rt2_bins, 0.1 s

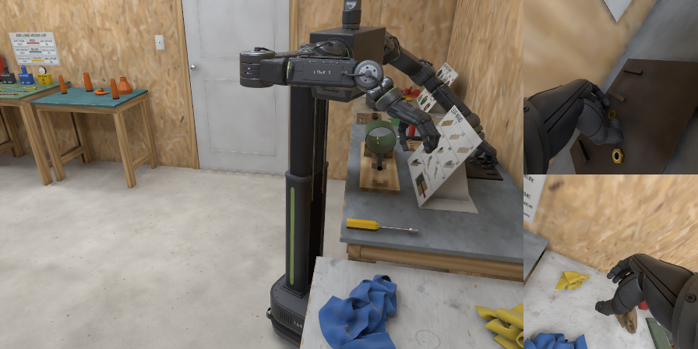R 461 -437 1251, 21 0 -98, 98 1 21, 45, tips 12 11 105, 18 67 105, 3 68 105, -11 68 102, -23 70 92. L 505 427 887, 0 0 -100, -100 -1 0, 15, tips 14 -20 90, 14 -59 92, 5 -36 63, -8 -34 55, -18 -34 49. Base. Camera 703 -1320 1595, -57 70 -43, 78 62 -3

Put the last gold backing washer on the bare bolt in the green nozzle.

0 128 128 128 128 128 128 114 128 128 128 128 128 128 128 128 128 128 128 128 128 128 128 128 128 128 128 128 128 216 128 126 128 128 132 128 128 128 128 128 128 128 129 129 129 128 128 128
